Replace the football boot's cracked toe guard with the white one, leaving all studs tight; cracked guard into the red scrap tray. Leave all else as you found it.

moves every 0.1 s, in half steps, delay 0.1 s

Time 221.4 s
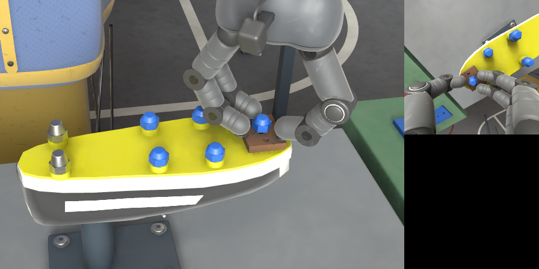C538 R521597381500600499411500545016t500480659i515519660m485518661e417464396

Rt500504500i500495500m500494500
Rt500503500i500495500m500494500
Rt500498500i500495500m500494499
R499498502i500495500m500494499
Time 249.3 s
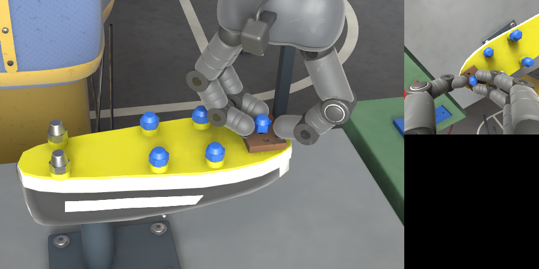C538 R521597381500600500410500543014t500479659i515517660m485514661e417463397

Rm500506500
Rm500501500
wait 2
R499498502500502500500
R499498502500504500500t500504500i500496500m500496500
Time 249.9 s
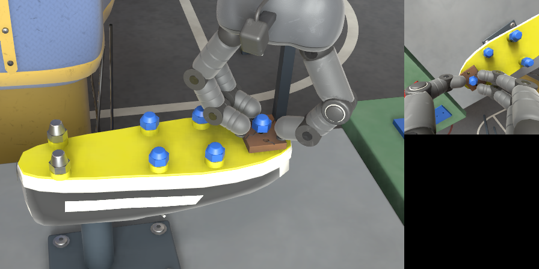C538 R521597381500600500410500543021t500478659i515520660m485521660e417463397

R499498502t500506500i500495500m500495500
Ri500495500m500495500
Rt500504500i500495500m500495500
Rt500503500i500495500m500495500
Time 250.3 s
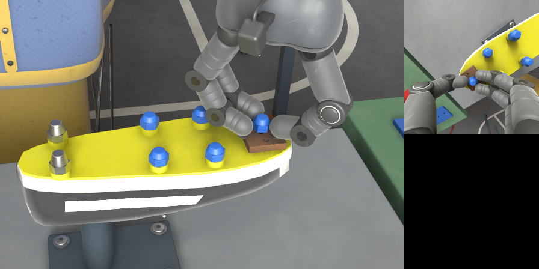C538 R520597381500600500411500545011t500483659i515516660m485516660e417464397

Rt500499500i500495500m500495500
Rt500498500i500495500m500495500
Ri500498500m500494500
Rt500501500m500497500
R502498501500498500500t500503499i500498499m500499499
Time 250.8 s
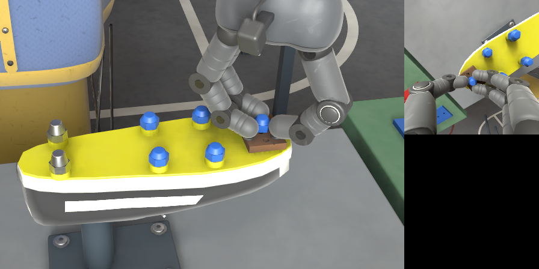C538 R520597381499600500411500545006t500482659i515511661m485511661e417464397

Rt500505498i500497498m500498497
R500498500500498500500t500504498
R499498502t500500499i500499500m500498500
R499498502498498499500t500498501i500501501m500500501
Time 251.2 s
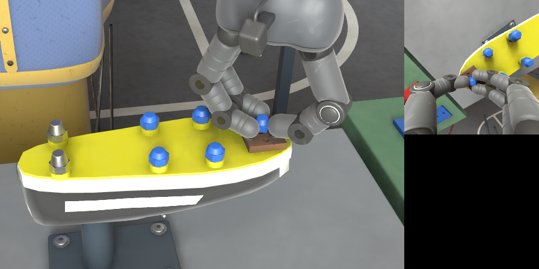C538 R520597381500600500410500544004t500484658i515510660m485511660e417464397

Rt500496501i500503501m500502501
R500498503500500500500t500495500i500504500m500503500
Rt500495500i500505500m500505500
Rt500495500i500509500m500510500
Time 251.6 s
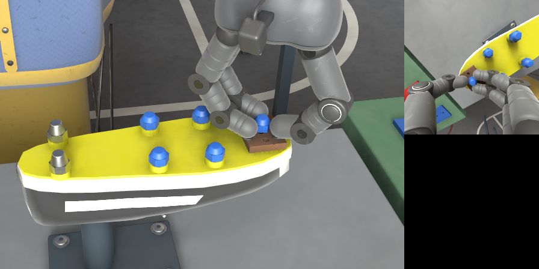C538 R521597381500600500410500543011t500480659i515513661m485513661e417463397

R499498502t500499500i500507499m500510499
Rm500509499
Rm500503500
Rm500498500
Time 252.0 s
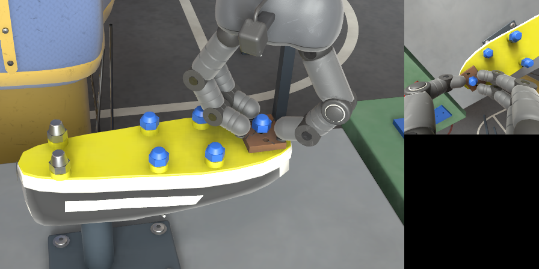C538 R520597381500600500410500543022t500477659i515520660m485523660e417463397

hold
R500498503500502500500
R500498503500506500500t500503500i500497500m500497500
Rt500505500i500495500m500495500
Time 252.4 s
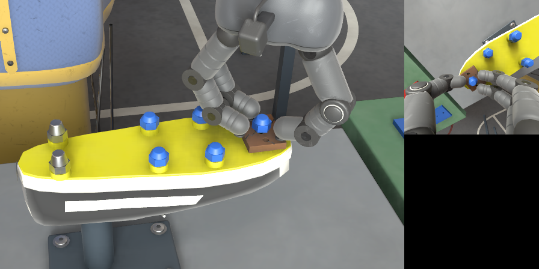C538 R520597381500600500410500544021t500478659i515521660m485521660e417464396

Rm500495500
Rt500504500i500495500m500495500
Rt500503500i500495500m500495500
Rt500503500i500495500m500495500
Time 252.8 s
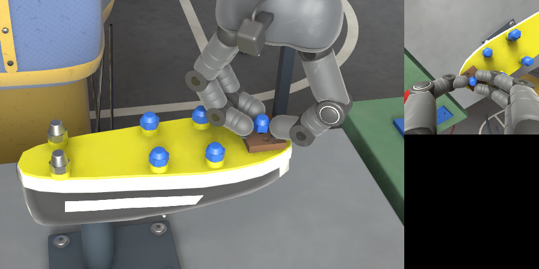C538 R521597381500600500411500546011t500483659i515516660m485516660e417464396

Rt500498500i500495500m500495500
Ri500495500m500495500
Ri500501500m500494500
R499498502500498500500t500502499i500499499m500499499
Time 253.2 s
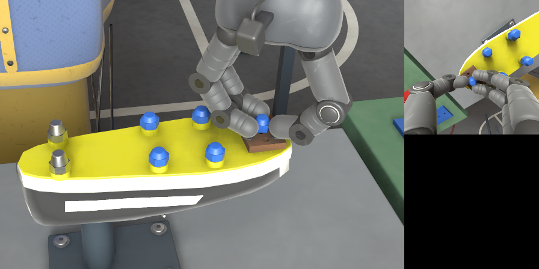C538 R520597381500600500411500546006t500482659i515511660m485510661e417464396

R502498501500496500500t500505498i500498498m500499498
R502498501500496500500m500498497
Rt500502498i500500499m500500498
Rt500497500i500505500m500505500
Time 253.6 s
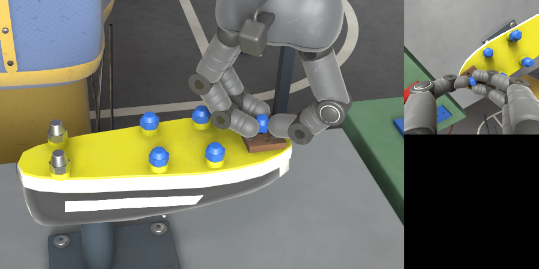C538 R521597381500600500410500543004t500484658i515511660m485511660e417464396

Rt500494500i500509500m500509500
Rt500494501i500509501m500509501
R499498502m500506500
hold
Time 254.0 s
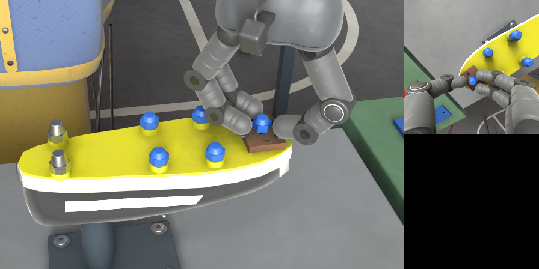C538 R520597381500600500410500543019t500478659i515520660m485520660e417463396

Ri500501500
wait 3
R500498503500502500500
R502498501500504500500t500505500i500496500m500496500
Rt500506500i500495500m500495500
